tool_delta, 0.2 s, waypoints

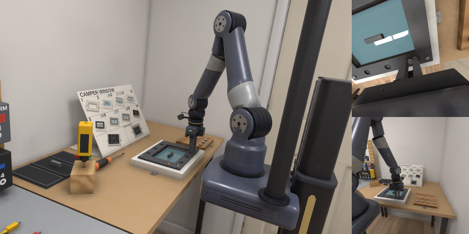R 123 430 1095, 2 100 0, 39 -1 92, 15. Base. Camera 481, 3 25 97, 99 -11 0

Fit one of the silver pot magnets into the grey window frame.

R500500500500500500511
